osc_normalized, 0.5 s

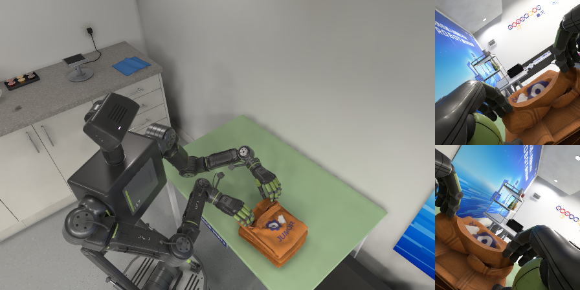R 424 186 914, 59 -2 -81, 80 -15 58, 42, tips 15 18 124, 21 75 125, 4 75 126, -13 75 121, -28 77 109. L 474 321 913, 46 -38 -80, -70 41 -59, 41, tips 15 -19 124, 21 -75 125, 4 -75 125, -12 -76 122, -28 -78 109. Base. Camera 658 -483 1986, -34 65 -68, 91 42 -4

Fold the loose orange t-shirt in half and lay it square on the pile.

[-0.016, 0.005, 0.204, 0.101, 0.257, -0.001, 0.15, 0.000, 0.000, 0.000, 0.000, 0.000, 0.000, 0.000, 0.000, 0.000, 0.000, 0.000, 0.000, 0.000, 0.000, 0.000, -0.008, 0.003, 0.204, 0.102, 0.259, 0.002, 0.14, 0.000, 0.000, 0.000, 0.000, 0.000, 0.000, 0.000, 0.000, 0.000, 0.000, 0.000, 0.000, 0.000, 0.000, 0.000, 0.000, 0.000, 0.000]
